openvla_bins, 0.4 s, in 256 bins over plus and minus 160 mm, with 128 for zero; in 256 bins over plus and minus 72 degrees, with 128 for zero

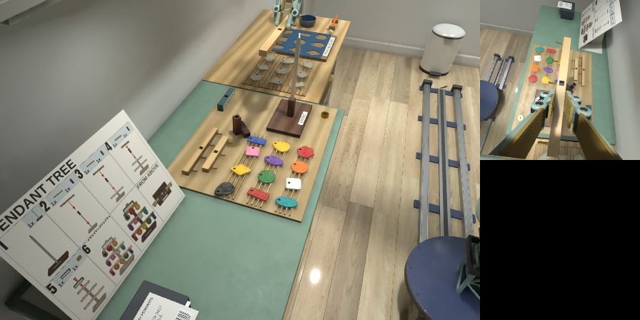R 133 -418 1099, -22 93 28, -93 -29 24, 21. Base. Camera 1656, 0 -73 -68

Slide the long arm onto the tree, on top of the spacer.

169 110 128 127 130 126 16 128 128 128
